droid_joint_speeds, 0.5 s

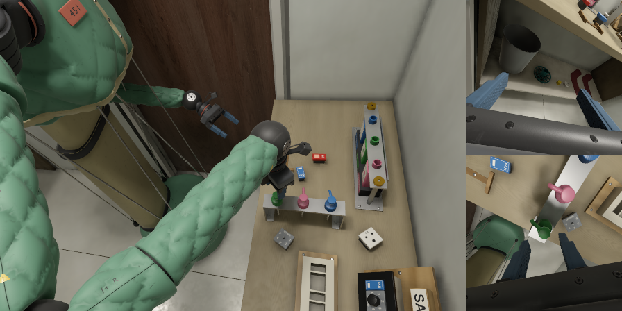R joints 59 61 -85 119 66 -78 24, 603 -296 991, 0 0 -100, 59 -81 0, 46. L joints -39 -4 1 112 63 -31 124, 397 129 756, 79 -43 -44, -31 -89 33, 110. Torso joints 919. Base. Camera 640 -683 1693, -19 57 -80, 98 8 -17

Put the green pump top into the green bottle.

[-0.08, -0.05, -0.03, -0.09, -0.08, 0.08, -0.02, 0.58, 0.00, 0.00, 0.00, 0.00, 0.00, 0.00, 0.00, 0.00, 0.000, 0.000, 0.000, 0.000]
